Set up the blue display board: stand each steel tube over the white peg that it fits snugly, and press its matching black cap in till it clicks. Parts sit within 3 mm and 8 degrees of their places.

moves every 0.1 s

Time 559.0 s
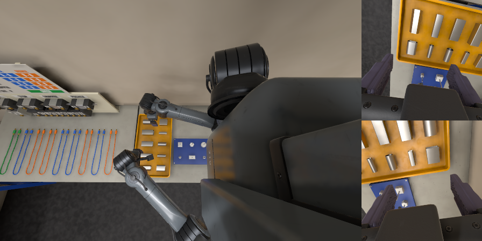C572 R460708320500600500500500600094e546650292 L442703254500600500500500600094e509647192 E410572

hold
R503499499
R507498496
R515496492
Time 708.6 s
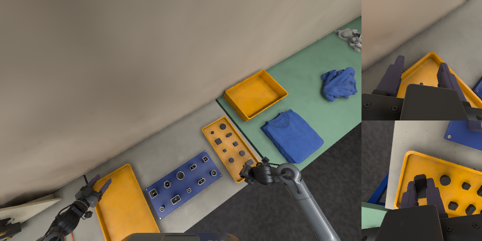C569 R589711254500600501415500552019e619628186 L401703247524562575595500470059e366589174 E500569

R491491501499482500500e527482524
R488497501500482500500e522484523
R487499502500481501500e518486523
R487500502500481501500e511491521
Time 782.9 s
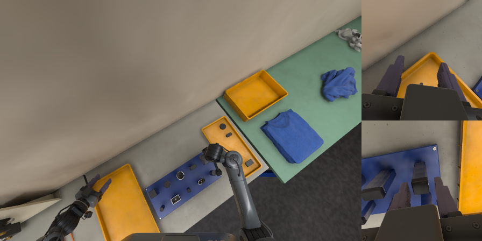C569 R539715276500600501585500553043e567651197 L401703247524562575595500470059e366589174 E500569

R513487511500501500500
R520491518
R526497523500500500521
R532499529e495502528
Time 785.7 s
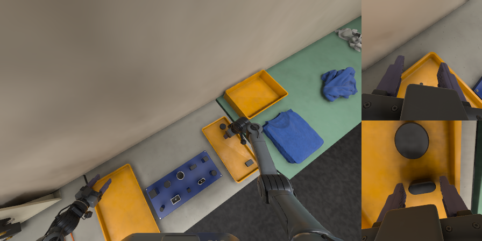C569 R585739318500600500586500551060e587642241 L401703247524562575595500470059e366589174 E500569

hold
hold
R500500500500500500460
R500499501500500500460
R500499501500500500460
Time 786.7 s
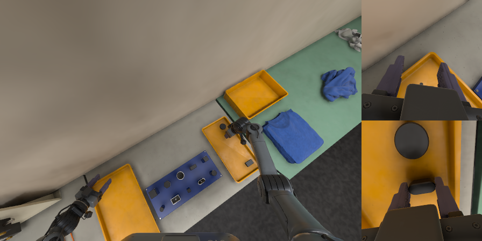C569 R585739318500600501586500551044e587642241 L401703247524562575595500470059e366589174 E500569

hold
hold
R500501499
hold
hold
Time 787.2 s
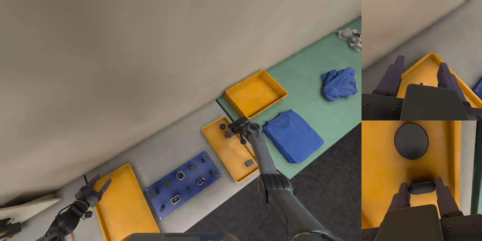C569 R585739318500600500586500551044e587642241 L401703248524562575595500470059e366589174 E500569

R500494499
R499486499
R497474497
R494463493500500501500
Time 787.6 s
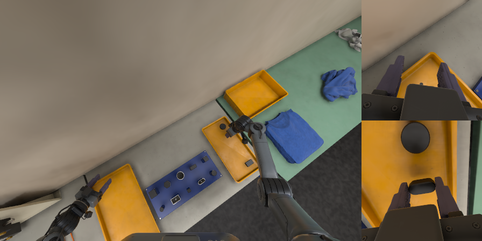C569 R584730317500600500586500551044e586643238 L401703248524562575595500470059e366589174 E500569

R489458486
R484458479
R478466470
R474475463
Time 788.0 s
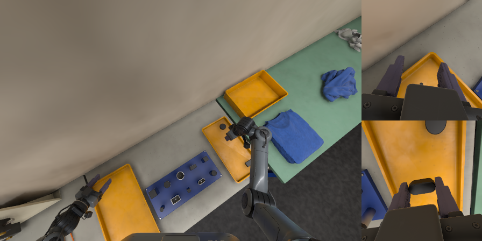C569 R578715308499600501586500551044e573649227 L402703248524562575595500470059e366589174 E500569

R472486459499500499500
R470495457e469505456
R469500457
R468501457
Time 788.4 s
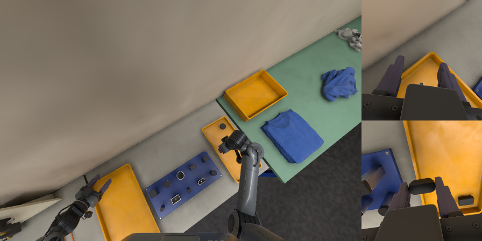C569 R563711287500600500586500551044e558652209 L401703247524562575595500470059e366589174 E500569

R469500458500499501500
R469500458
R469501457
R469501458
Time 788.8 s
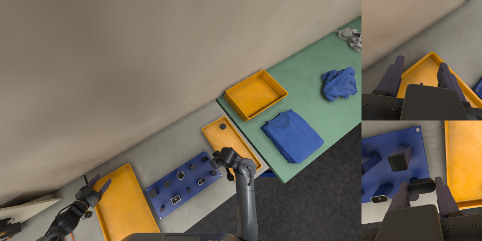C569 R550711268500600500585500552044e559650189 L401703247524562575595500470059e366589174 E500569

R469501458
R470501459
R473501463
R477503469
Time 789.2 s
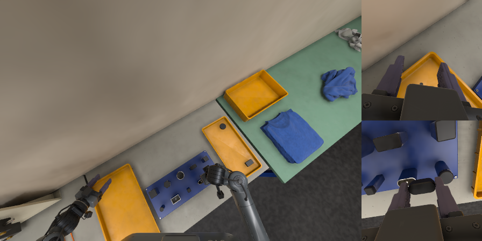C569 R539711252500600500585500552044e575646179 L401703247524562575595500470059e366589174 E500569

R481509476500499500500
R487514483
R495514491
R498511496
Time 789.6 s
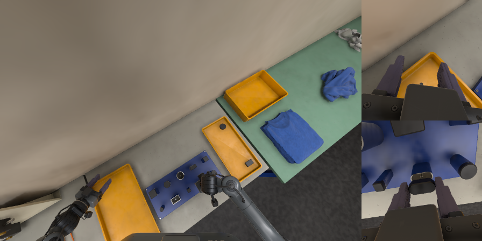C569 R532716244500600500585500553044e592644186 L401703247524562575595500470059e366589174 E500569

R500507499
hold
hold
hold
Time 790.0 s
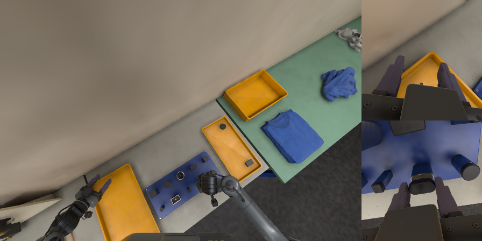C569 R532717243500600500585500553044e594644187 L401703247524562575595500470059e366589174 E500569

R500503501
R501506502499499500500
R501506501
R500506499
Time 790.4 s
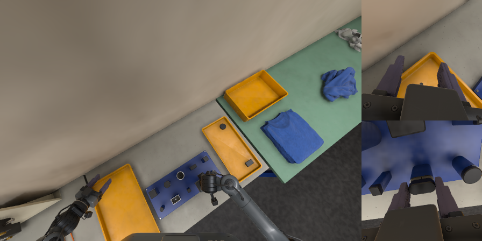C569 R533719244500600499584500554044e594644189 L401703247524562575595500470059e366589174 E500569

R500505500
R500505501e508500511
R500506500e508499512
R500507500e507499509
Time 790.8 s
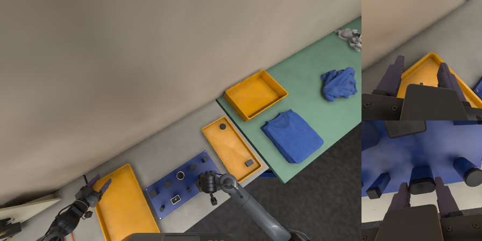C569 R533722244500600499584500554044e597644193 L401703248524562575595500470059e366589174 E500569

R500508500e506499507
R500508501e506499508
R500506501e504500506
Re503501504
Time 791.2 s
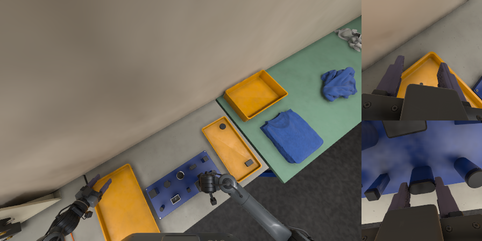C569 R528724243500600500585500553044e594644194 L397704248524562575595500469059e361590174 E500569

hold
hold
R500502501
R500498501
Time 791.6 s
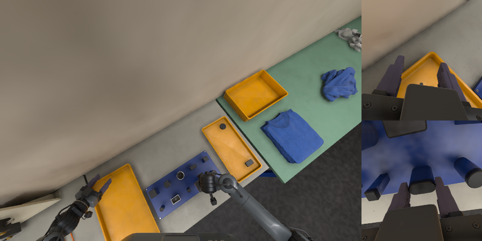C569 R533723244500600500584500554044e598644195 L401703247524562575595500470059e366589174 E500569

R500497501
R500496501
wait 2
R500498501
R500500501500500501516
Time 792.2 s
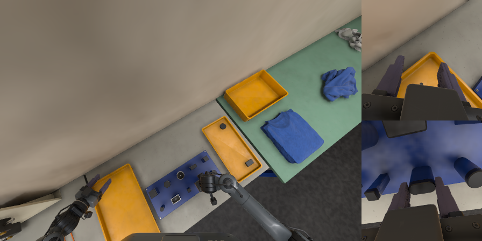C569 R533723244500600500584500554044e598644195 L401702247524562575595500470059e366589174 E500569

R500501501
hold
hold
hold
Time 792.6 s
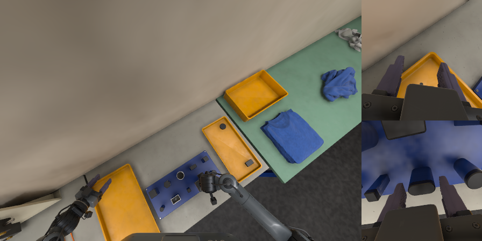C569 R533723244500600500584500554059e598643195 L401703247524562575595500470059e366589174 E500569

hold
hold
hold
R500493501
